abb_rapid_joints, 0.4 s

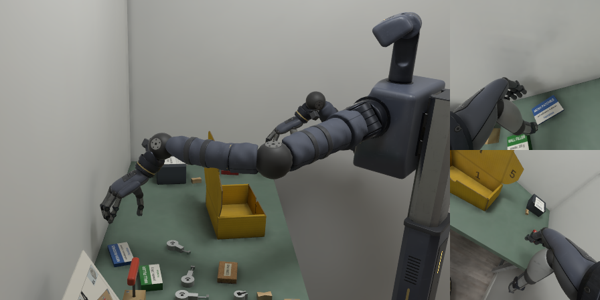R joints 33 16 -37 122 32 -97 15, 458 -28 985, 0 0 -100, 77 64 0, 96, tips 15 -12 123, 21 102 125, 4 106 126, -12 106 121, -28 102 103. L joints 51 78 -51 66 55 -63 53, 501 723 989, 0 0 -100, -51 -86 1, 68, tips 15 -5 125, 21 -89 126, 4 -88 125, -12 -90 122, -27 -89 109. Torso joints 741. Base. Camera -512 1587 1678, 57 -74 -35, -78 -62 4
T_ROB_R: MoveAbsJ [32.8,16.4,-37.0,122.4,32.3,-97.2,15.1], vmax, fine, tool0;
T_ROB_R: g_MoveTo 96.0;
T_ROB_R: Set_thumb [14.9,-12.2,122.9];
T_ROB_R: Set_index [20.7,102.5,125.3];
T_ROB_R: Set_middle [3.8,106.2,125.5];
T_ROB_R: Set_ring [-12.1,106.4,121.3];
T_ROB_R: Set_little [-27.7,102.1,103.1];
T_ROB_L: MoveAbsJ [51.1,78.5,-51.2,66.5,54.8,-62.9,52.6], vmax, fine, tool0;
T_ROB_L: g_MoveTo 68.5;
T_ROB_L: Set_thumb [14.9,-5.2,124.6];
T_ROB_L: Set_index [20.8,-88.9,125.7];
T_ROB_L: Set_middle [4.2,-88.5,125.4];
T_ROB_L: Set_ring [-12.5,-89.7,121.7];
T_ROB_L: Set_little [-27.2,-89.4,109.1];
Set_torso [740.6];
Set_base [0.0,0.0,0.0];

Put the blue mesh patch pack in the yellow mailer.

T_ROB_R: Set_thumb [14.9,-12.1,123.5];
T_ROB_R: Set_index [21.2,105.9,124.2];
T_ROB_R: Set_middle [3.8,106.3,125.5];
T_ROB_R: Set_ring [-12.0,106.5,121.3];
T_ROB_R: Set_little [-27.6,102.3,103.0];
T_ROB_L: MoveAbsJ [47.7,74.8,-52.0,59.9,53.4,-57.4,54.2], vmax, fine, tool0;
T_ROB_L: g_MoveTo 68.6;
T_ROB_L: Set_thumb [15.0,-5.3,124.3];
T_ROB_L: Set_index [20.7,-89.2,125.7];
T_ROB_L: Set_middle [3.9,-87.7,125.4];
T_ROB_L: Set_ring [-12.5,-89.6,121.7];
T_ROB_L: Set_little [-27.5,-90.9,108.6];
